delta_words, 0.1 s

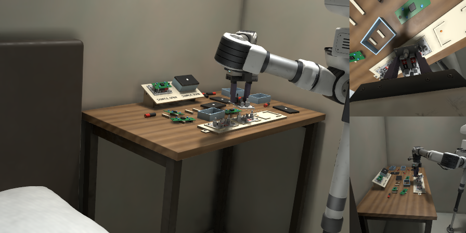R 276 393 1733, 0 100 -1, 93 0 37, 45. Base. Camera 480, 2 27 96, 100 -9 0

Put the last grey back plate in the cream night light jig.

R right 46 away 33 tipaway 1 cw 19 close 6
